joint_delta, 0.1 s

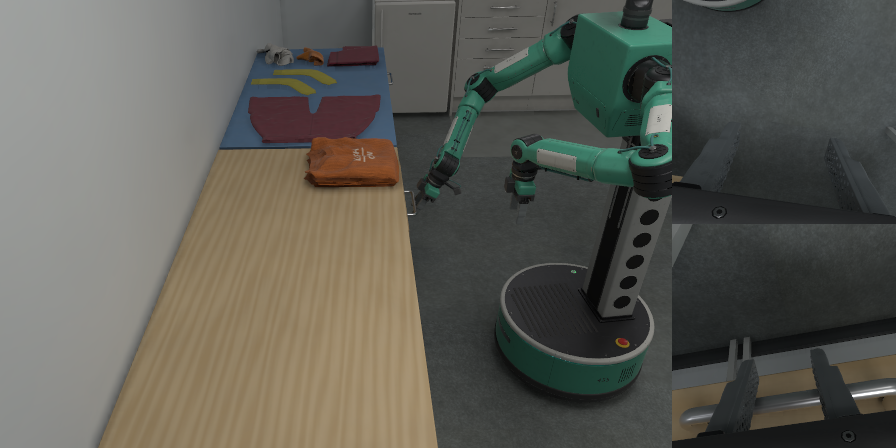R joints 48 31 -89 81 22 -56 82, 625 -179 685, 49 -6 -87, 13 99 0, 43. L joints 82 61 -104 127 -107 75 -119, 434 268 934, 1 0 -100, 12 99 0, 69. Torso joints 715. Base. Camera 1076 1651 1896, -7 -82 -57, -99 10 -3

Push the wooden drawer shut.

R504499505494501503501499 B500500500
